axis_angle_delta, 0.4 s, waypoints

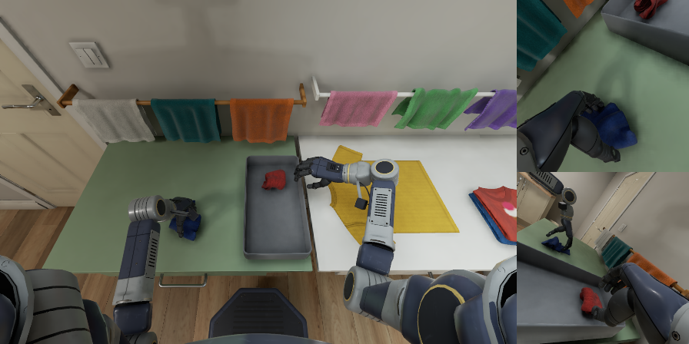R 486 -154 953, 17 44 -88, 33 82 47, 37, tips 15 21 124, 21 73 125, 4 73 125, -13 73 122, -28 76 109. L 392 253 840, -23 3 -97, -96 14 23, 89, tips 14 5 124, 21 -99 126, 4 -98 126, -13 -99 122, -28 -99 105. Base. Head 0 55. Camera 105 0 1559, 57 0 -82, 0 -100 0

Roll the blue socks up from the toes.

right position: 0.0 0.0 0.0; gripper: 3.7; thumb: 0.0 0.0 0.0; index: 0.0 -0.1 0.0; middle: 0.0 0.0 0.0; ring: 0.0 0.0 0.0; little: 0.0 -0.1 0.0
left position: 0.7 0.5 1.6; rotation: 0.00 0.72 0.69 3.1; gripper: 8.4; thumb: 0.1 -0.4 0.0; index: 0.0 0.2 0.0; middle: 0.0 0.1 0.0; ring: 0.0 0.4 0.0; little: 0.0 0.2 0.1
base: 0.0 0.0 0.0
